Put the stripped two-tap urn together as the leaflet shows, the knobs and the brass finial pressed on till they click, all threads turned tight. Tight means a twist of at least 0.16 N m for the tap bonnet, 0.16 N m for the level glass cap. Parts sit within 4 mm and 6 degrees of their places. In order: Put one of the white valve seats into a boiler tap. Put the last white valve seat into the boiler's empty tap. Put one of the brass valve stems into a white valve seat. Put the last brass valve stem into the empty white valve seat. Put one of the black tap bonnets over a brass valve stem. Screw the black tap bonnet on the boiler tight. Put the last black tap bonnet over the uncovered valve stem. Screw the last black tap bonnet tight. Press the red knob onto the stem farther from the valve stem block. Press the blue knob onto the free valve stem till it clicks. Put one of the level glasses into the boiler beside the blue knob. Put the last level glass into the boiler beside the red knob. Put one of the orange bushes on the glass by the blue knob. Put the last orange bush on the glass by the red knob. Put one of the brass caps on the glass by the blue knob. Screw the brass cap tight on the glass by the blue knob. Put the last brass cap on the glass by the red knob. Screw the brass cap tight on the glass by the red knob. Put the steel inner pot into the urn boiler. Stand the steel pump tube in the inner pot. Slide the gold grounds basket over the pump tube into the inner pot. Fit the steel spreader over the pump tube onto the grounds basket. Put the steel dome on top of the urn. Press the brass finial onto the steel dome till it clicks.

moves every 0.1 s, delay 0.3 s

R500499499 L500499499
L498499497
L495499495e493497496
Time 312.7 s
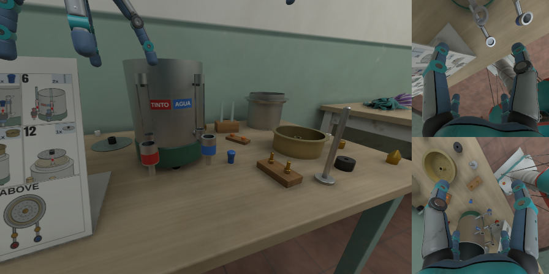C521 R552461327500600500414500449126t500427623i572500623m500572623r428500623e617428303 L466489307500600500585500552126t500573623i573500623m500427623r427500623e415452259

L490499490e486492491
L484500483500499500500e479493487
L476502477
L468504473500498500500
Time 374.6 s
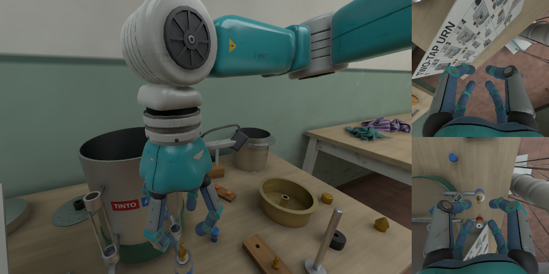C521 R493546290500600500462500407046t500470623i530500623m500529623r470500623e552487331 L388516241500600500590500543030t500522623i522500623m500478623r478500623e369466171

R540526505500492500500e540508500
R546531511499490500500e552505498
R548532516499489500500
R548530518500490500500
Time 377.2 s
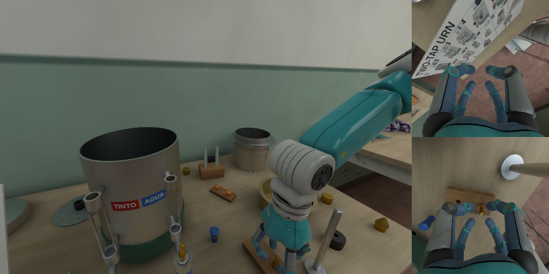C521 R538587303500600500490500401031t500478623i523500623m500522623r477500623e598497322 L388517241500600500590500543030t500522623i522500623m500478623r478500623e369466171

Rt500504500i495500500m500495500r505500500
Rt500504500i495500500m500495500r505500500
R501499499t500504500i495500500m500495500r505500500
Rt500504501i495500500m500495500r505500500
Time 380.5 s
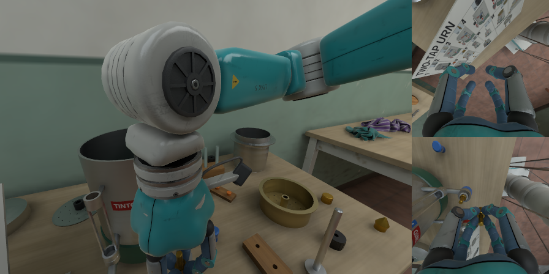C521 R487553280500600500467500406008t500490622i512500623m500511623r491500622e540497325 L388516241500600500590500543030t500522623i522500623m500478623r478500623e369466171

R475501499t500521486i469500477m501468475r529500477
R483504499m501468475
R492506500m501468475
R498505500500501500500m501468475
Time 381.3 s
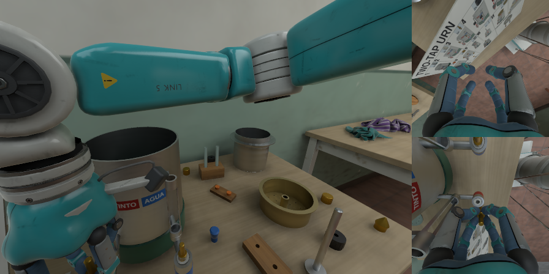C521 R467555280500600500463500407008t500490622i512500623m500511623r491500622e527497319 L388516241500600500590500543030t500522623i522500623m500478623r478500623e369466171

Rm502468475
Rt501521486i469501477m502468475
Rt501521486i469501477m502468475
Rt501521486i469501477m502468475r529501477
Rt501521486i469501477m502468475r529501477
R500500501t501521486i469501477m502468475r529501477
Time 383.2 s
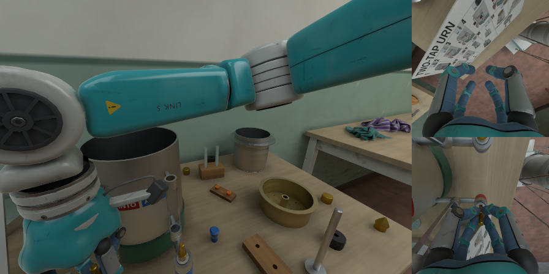C521 R466560281500600500463500407008t500490622i512500623m500511623r491500622e527500318 L388516241500600500590500543030t500522623i522500623m500478623r478500623e369466171

R501502499t501521486i469501477m503468474r529501477
R501502499t501521486i469501477m503468474r529501477
R500502499t501521486i469501477m503468474r529501477
R500502500t501521486i469501476m503468474r529501477
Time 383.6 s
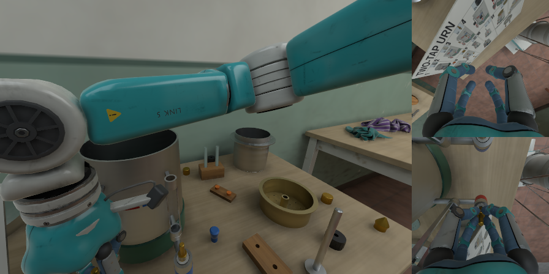C521 R466562281500600500463500407008t500490622i512500623m500511623r491500622e527501318 L388516241500600500590500543030t500522623i522500623m500478623r478500623e369466171

R501502500t501521486i469501476m503468474r528501477
R501502499t501521486i469501476m503468474r528501477
R500502499t501521486i469501476m503468474r528501477
R500502499t501521486i469501476m503468474r528501477
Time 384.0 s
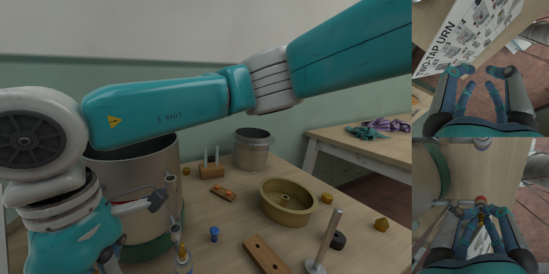C521 R466564281500600500463500407008t500490622i512500623m500510623r491500622e527502317 L388516241500600500590500543030t500522623i522500623m500478623r478500623e369466171

R500502499t501521486i469501476m503468474r528501477
Rt501521486i469501476m503468474r528501477
Rt501521486i469501476m503468474r528501477
Rt501522485i467501474m503466472r530501475
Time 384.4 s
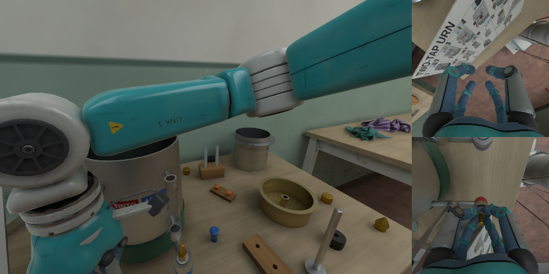C521 R466565281500600500463500407008t500490622i512500623m500510623r491500622e527503317 L388516241500600500590500543030t500522623i522500623m500478623r478500623e369466171

Rt501522485i467501474m503466472r530501475
Rt501517489i474501482m502473480r524501483
Rt500506497i490500495m501490495r509500495
Rt500499500i501500500m500501500r499500500
Rt500498500i502500500m500502500r498500500
Rt500497500i503500500m500503500r497500500
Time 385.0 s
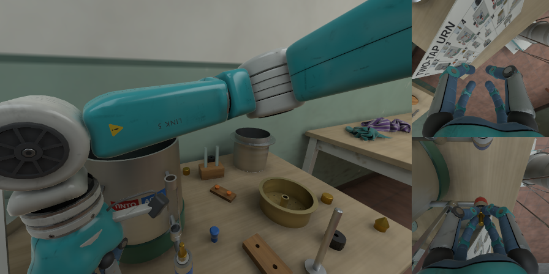C521 R466566281500600500463500407008t500490622i512500623m500510623r491500622e527503317 L388516241500600500590500543030t500522623i522500623m500478623r478500623e369466171

Rt500496500i503500500m500504500r497500500
Rt500494500i506500500m500507500r493500500
Rt500496500m500508500
Ri506500500m500507500
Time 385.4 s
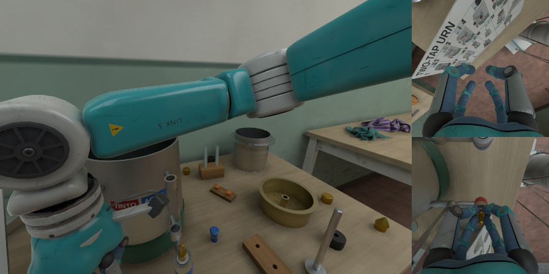C521 R466566281500600500463500407013t500487623i515500623m500513623r488500623e527503317 L388516241500600500590500543030t500522623i522500623m500478623r478500623e369466171

Ri502500500m500502500
Ri499500500m500499500
hold
hold
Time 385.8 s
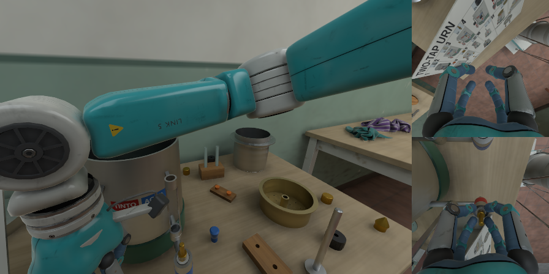C521 R466566281500600500463500407025t500481623i520500623m500520623r482500623e527503317 L388516241500600500590500543030t500522623i522500623m500478623r478500623e369466171

R501494500t500490500i508500500m500509500r491500500
R501488500t500482500i517500500m500517500r482500500
R500480500t500481500i520500500m500520500r480500500
R501471499m500514500
R501461499t500494500
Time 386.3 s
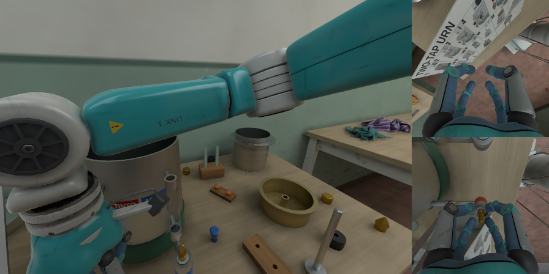C521 R466564281500600500463500407034t500476623i523500623m500523623r477500623e527502317 L388516241500600500590500543030t500522623i522500623m500478623r478500623e369466171

R502455500i503500500r497500500
R503454502501499500500
R506457504
R512459509500499500500
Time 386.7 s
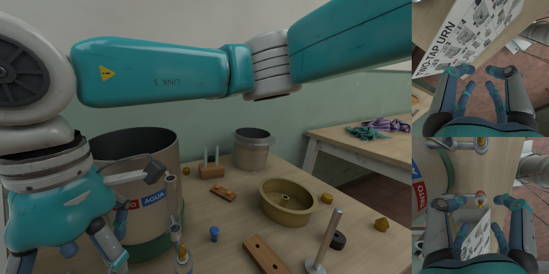C521 R466550281500600500463500407066t500460623i540500623m500539623r460500623e527496319 L388516241500600500590500543030t500522623i522500623m500478623r478500623e369466171

R518462514
R524465518
R529468520500499500500
R535473523e537481514
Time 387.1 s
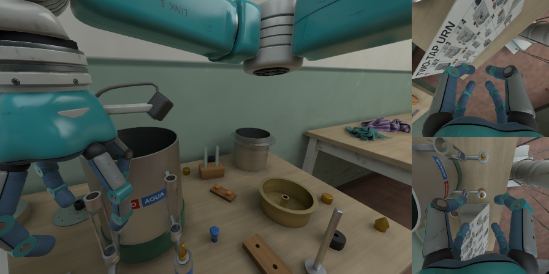C521 R470532284500600500464500407067t500460623i540500623m500540623r460500623e529486323 L388516241500600500590500543030t500522623i522500623m500478623r478500623e369466172

R539478525500498499500e545474514
R544483526e551477511
R548487527500498500500e559488507
R552492527500498500500
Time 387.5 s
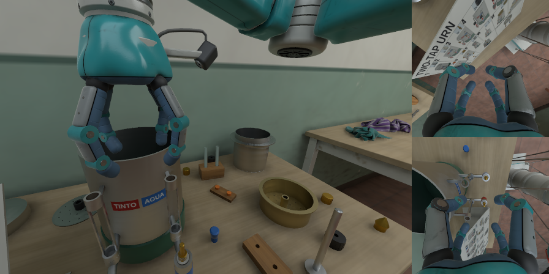C521 R486518295500600500466500406067t500460623i540500623m500540623r460500623e548474331 L389517241500600500590500543030t500522623i522500623m500478623r478500623e369466171

R555498526500498500500
R556503524500498500500
R557507522500497499500
R557512520500497499500
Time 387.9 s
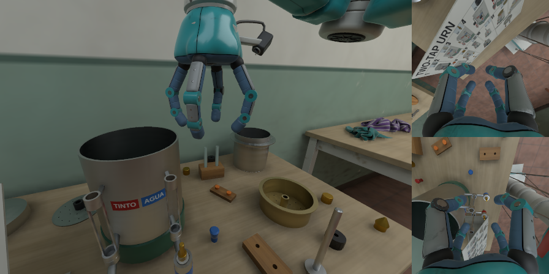C521 R505515306499600500468500405067t500460623i540500623m500540623r460500623e568471332 L388516241500600500590500543030t500522623i522500623m500478623r478500623e369466171

R556517517500498500500
R556521514500498500500
R554524511501497500500
R553529509
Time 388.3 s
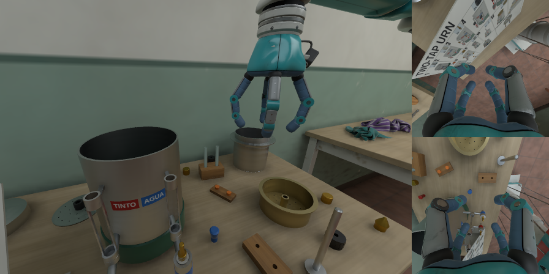C521 R533520316499600500472500404067t500460623i540500623m500540623r460500623e606468321 L388516241500600500590500543030t500522623i522500623m500478623r478500623e368466171

R551533507500498500500
R549536504500498500500
R546540502
R542544499500499500500
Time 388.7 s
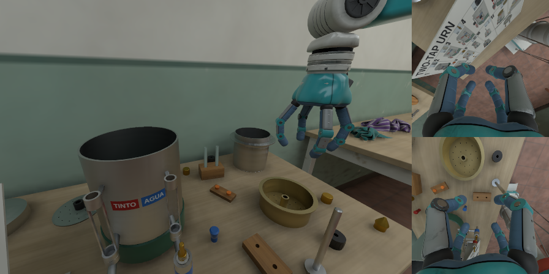C521 R554532320499600500475500403067t500460623i540500623m500540623r460500623e621463307 L388516241500600500590500543030t500522623i522500623m500478623r478500623e368466172

R537546497500498500500
R530547497
R524548496
R516545497
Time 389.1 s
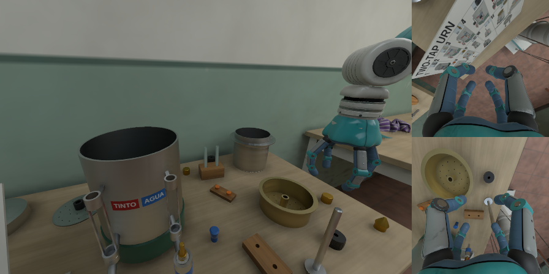C521 R574551321499600500478500402067t500460623i540500623m500540623r460500623e629456296 L388516241500600500590500543030t500522623i522500623m500478623r478500623e368466172

R509540498501500500500
R504532498
R501525499
R500516500
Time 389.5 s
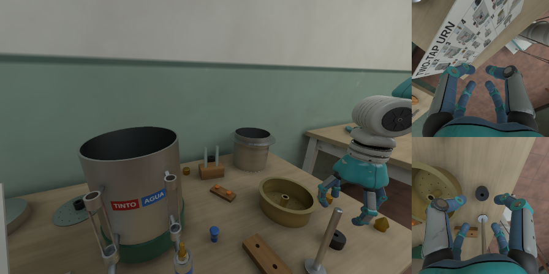C521 R583571319499600500479500402067t500460623i540500623m500540623r460500623e630465298 L388516241500600500590500543030t500522623i522500623m500478623r478500623e368466172

R500509500
R500504500
R500500499
hold
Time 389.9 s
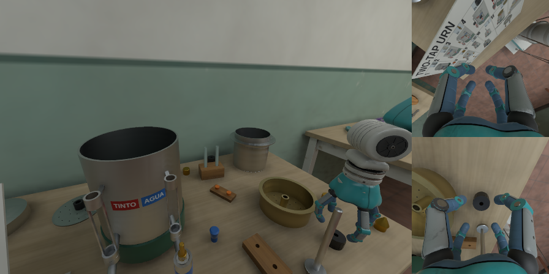C521 R584581319499600500479500402067t500460623i540500623m500540623r460500623e629474300 L388516241500600500590500543030t500522623i522500623m500478623r478500623e368466171

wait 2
R500502500t500505500i495500500m500495500r505500500
R500507500499499500500
R500514499t500505500i495500500m500495500r505500500
R501518499t500505500i495500500m500495500r505500500e496514505
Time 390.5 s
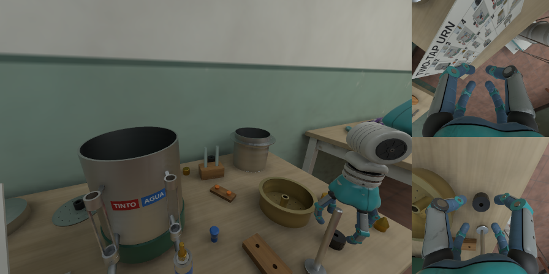C521 R584582319500600501479501402067t500460623i540500623m500540623r460500623e629475300 L388516241500600500590500543030t500522623i522500623m500478623r478500623e368466172

R500517499t500505500i495500500m500495500r505500500
R500513500t500505500i495500500m500495500r505500500
R501510499t500505500i495500500m500495500r505500500
R500506499t500505500i495500500m500495500r504500500
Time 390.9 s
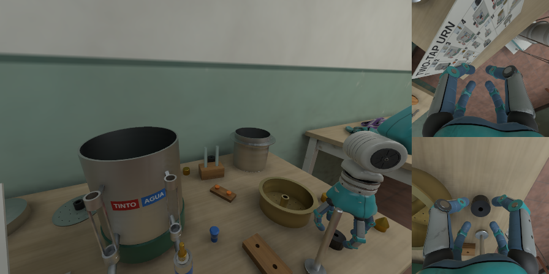C521 R584588319500600499480499402056t500466623i535500623m500535623r465500623e628480302 L388516241500600500590500543030t500522623i522500623m500478623r478500623e368466171

Rt500505500i495500500m500495500r505500500
Rt500505500i495500500m500495500r504500500
Rt500505500i495500500m500495500r504500500
Rt500503500i495500500m500495500r505500500
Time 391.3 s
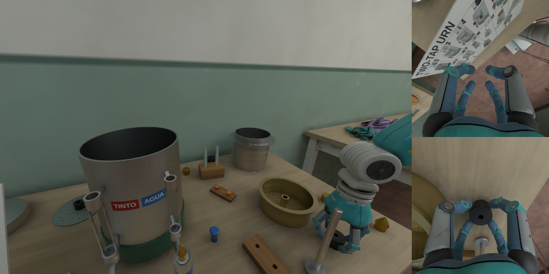C521 R584593319500600500480500402043t500472623i529500623m500529623r471500623e627484303 L388516241500600500590500543030t500522623i522500623m500478623r478500623e368466171

Rt500500499i500500499m500500499
Rt500504498i495500498m500495498r503500499
Rt500510496i487500495m500487495r510500496
Rt500512496i484500494m500484494r513500494
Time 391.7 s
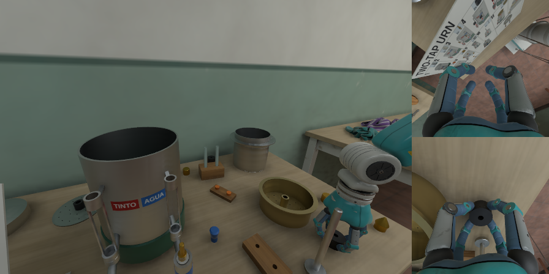C521 R584593319500600500480500402036t500476624i525500624m500525624r475500623e627484303 L388516241500600500590500543030t500522623i522500623m500478623r478500623e368466172

Rr513500494
hold
hold
R501494500
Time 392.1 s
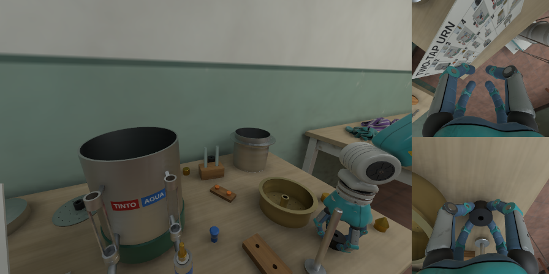C521 R584593319500600500480500402034t500477623i524500623m500524623r477500623e627484303 L388516241500600500590500543030t500522623i522500623m500478623r478500623e368466171

R500488500
R500479500500497500500
R499471499500492500500
R497462501500487500500
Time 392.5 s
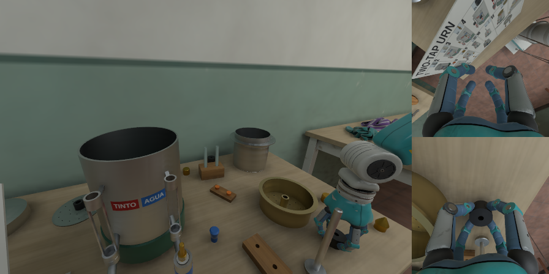C521 R584592319500600500480500402034t500477623i524500623m500524623r477500622e627484302 L388516241500600500590500543030t500522623i522500623m500478623r478500623e368466171

R493454502500482500500
R488449503500477500500
R483447504500472500500
R480449504500467500500t500512495i483500493m500483493r514500494
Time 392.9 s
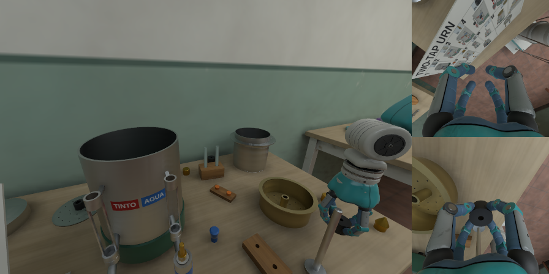C521 R583578319500600500495500400034t500477623i524500623m500524623r477500622e629474301 L388516241500600500590500543030t500522623i522500623m500478623r478500623e368466172

R478453504500463500500t500513494i481500492m500481492r516500493
R474457504500458500500t500512495i483500493m501483493r514500494
R471460503500455500500t500510496i486500494m501485494r513500495
R470465502500453501500t500512495i484500493m501483493r515500494
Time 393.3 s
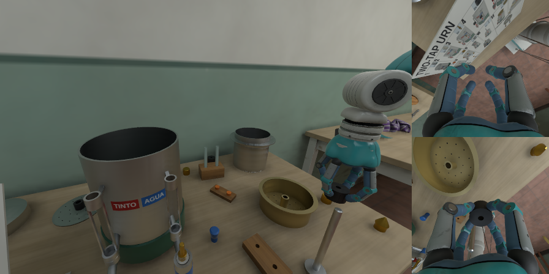C521 R575556321500600500539500408034t500478623i524500623m500524623r477500622e629461298 L388516241500600500590500543030t500522623i522500623m500478623r478500623e369466172

R470469501500453501500t500513494i482500492m501481492r516500493
R470473500500453500500t500514494i480500491m501479491r518500492
R470475500500452500500m501479491e484510521
R470478499500453500500
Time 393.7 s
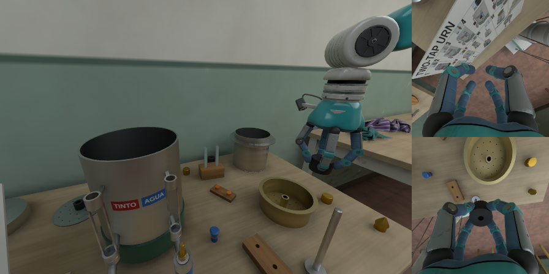C521 R562539322500600500589500454034t500478623i524500623m500524623r477500622e626459300 L388516241500600500590500543030t500522623i522500623m500478623r478500623e369466172

R469479497500452501500m501480491
R469482495500452501500
R468484494501453500500
R467486492501453500500
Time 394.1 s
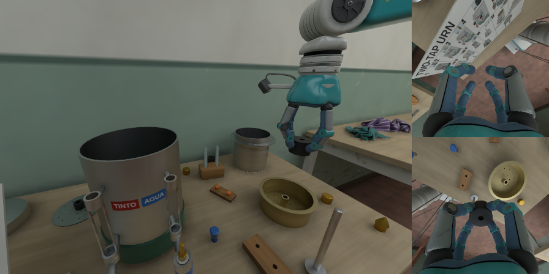C521 R548529322500600500597500525033t500478623i524500623m500524623r477500622e620464309 L388516241500600500590500543030t500522623i522500623m500478623r478500623e369466171

R466488490500453500500e466510523
R465490488500453500500e463507521
R464492486500453501500
R463495482500453500500
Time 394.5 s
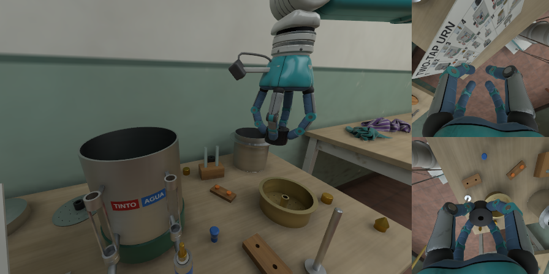C521 R534523319500600500556500583033t500478623i524500623m500524623r477500622e608470320 L388516241500600500590500543030t500522623i522500623m500478623r478500623e369466171

R461498479500453500500
R461504475500455500500t500512495i483500493m501482493r516500493
R463508473500459501500t500514494i481500492m501481492r517500492
R465515471500463501500t500510496i486500495m501485495r513500495
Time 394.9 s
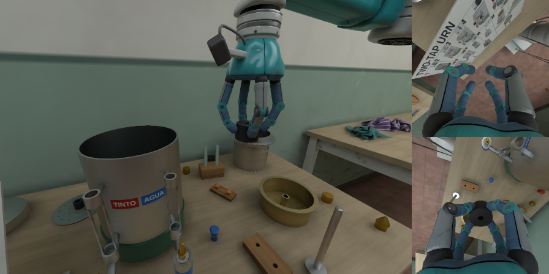C521 R519520314500600500487500599033t500478623i524500623m500524623r477500622e591473330 L390516242500600500590500543030t500522623i522500623m500478623r478500623e370466172

R469521469500468500500m501485494
R474526470500472500500m501485494
R480530475500477501500i485500494m501485494
R488534482500482501500
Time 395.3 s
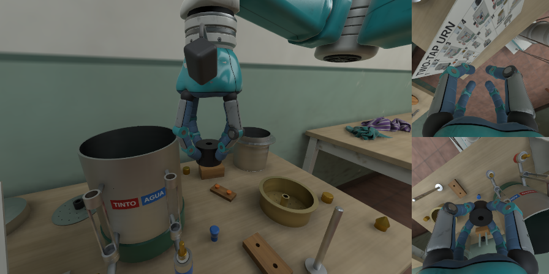C521 R502526302500600500432500574034t500478623i524500623m500524623r477500622e569480334 L390516242500600500590500543030t500522623i522500623m500478623r478500623e370466172

R493534488500485501500
R497529493500489500500t500512495i483500493m501483493r515500494
R499524497500492500500t500510496i485500494m501485494r513500495
R501516499m501485494
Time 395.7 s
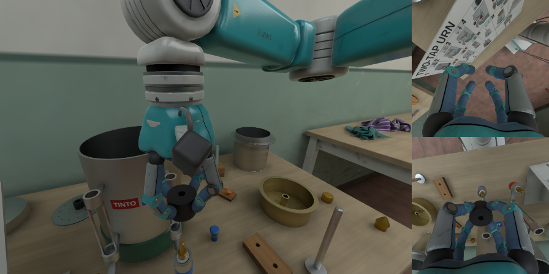C521 R494540293500600500412500547034t500477623i524500623m500524623r477500623e555489332 L390516242500600500590500543030t500522623i522500623m500478623r478500623e370466172

R501509499m501485494
R501504500500499500500
R500500500
hold
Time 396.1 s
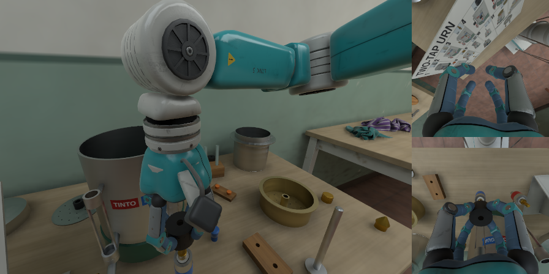C521 R494550291500600500408500538034t500477623i524500623m500524623r477500623e554495330 L390516242500600500590500543030t500522623i522500623m500478623r478500623e370466172

hold
hold
R500500500m501485494
R500502501m501485494
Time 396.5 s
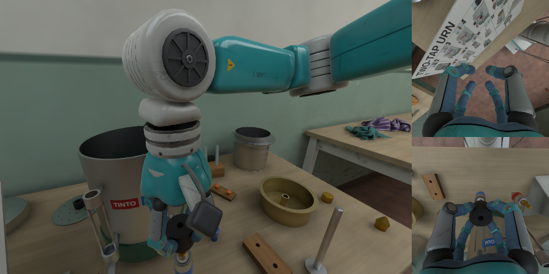C521 R494551291500600500407500537034t500477623i524500623m500524623r477500623e554496330 L390516242500600500590500543030t500522623i522500623m500478623r478500623e370466172

R500504501m501485494
R500504501m501485494
R500504501m501485494
R500504501m501485494
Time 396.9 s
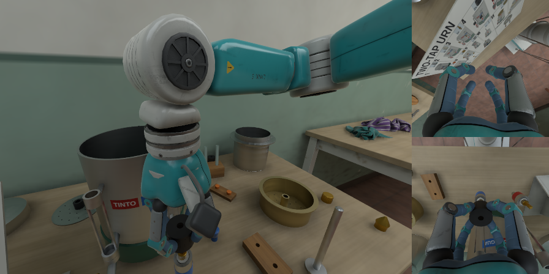C521 R494551292500600500407500538034t500477623i524500623m500524623r477500623e554496330 L390516242500600500590500543030t500522623i522500623m500478623r478500623e370466172

R501504500m501485494
R501504499m501485494
R500504499m501485494
R500504500m502485494
